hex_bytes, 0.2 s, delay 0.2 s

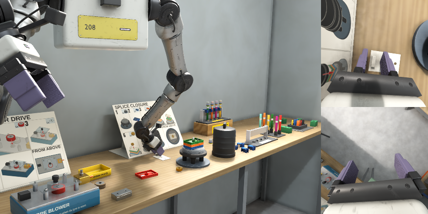R -199 64 515, 57 82 -7, 3 -10 -99, 94. L -4 477 1578, 50 76 41, 63 0 -78, 34. Base. Camera 502, 0 15 99, 100 -1 0

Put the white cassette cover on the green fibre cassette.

8008008008008008000007FA8027FA800800800ECD800800800
